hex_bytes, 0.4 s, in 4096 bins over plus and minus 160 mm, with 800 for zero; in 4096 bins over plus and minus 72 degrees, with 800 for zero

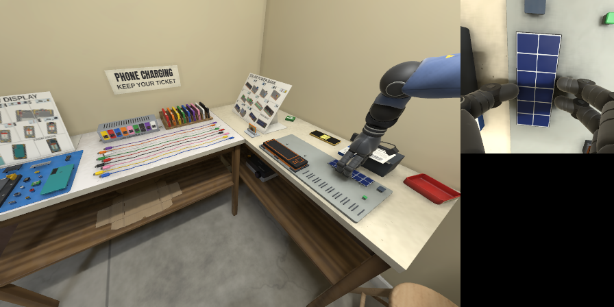R 499 445 480, 4 100 3, -87 5 -49, 53, tips 0 -38 163, 15 37 165, -15 38 165. Camera 475, 0 60 80, 100 0 0

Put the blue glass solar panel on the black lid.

7FE7FF8128057FD7F9ADA8008507CC8007C57C88007C57C1
